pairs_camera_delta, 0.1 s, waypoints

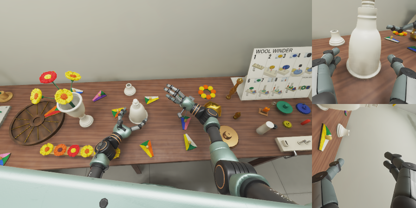R 63 -60 774, -81 -53 24, -9 -30 -95, 96, tips 0 -57 145, 12 55 146, -12 55 146. L -116 63 802, 44 -60 66, 89 38 -25, 114, tips 0 66 145, 12 -65 147, -12 -65 147. Base. Camera 757, 0 -55 -84

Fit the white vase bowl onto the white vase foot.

R: position x=+0 y=+1 z=+0 rotation rx=+0.4 ry=+0.0 rz=-0.8 grip=-1 thumb thumb_x=+0 thumb_y=+0 thumb_z=+0 index index_x=+0 index_y=+0 index_z=+0 middle middle_x=+0 middle_y=+0 middle_z=+0 | L: position x=+19 y=-25 z=+28 rotation rx=+0.4 ry=+0.3 rz=+0.8 grip=+1 thumb thumb_x=+0 thumb_y=+0 thumb_z=+0 index index_x=+0 index_y=+0 index_z=+0 middle middle_x=+0 middle_y=+0 middle_z=+0 | base forward=+0 left=-1 turn_left=+0.0
